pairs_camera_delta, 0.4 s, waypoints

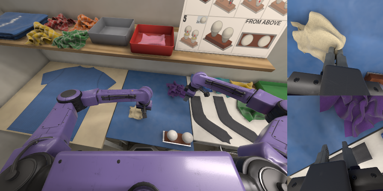R 328 17 735, 0 54 84, 51 -72 46, 34. L 4 108 680, 0 54 84, 99 14 -9, 8. Base. Head 0 57. Camera 695, 0 -54 -84

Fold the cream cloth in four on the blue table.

R: position x=+0 y=+0 z=+0 | L: position x=+42 y=+25 z=+17 rotation rx=+0.4 ry=+0.9 rz=+1.2 grip=-2 | base forward=+0 left=+0 turn_left=+0.0 | head pan=+0.1 tilt=+0.0
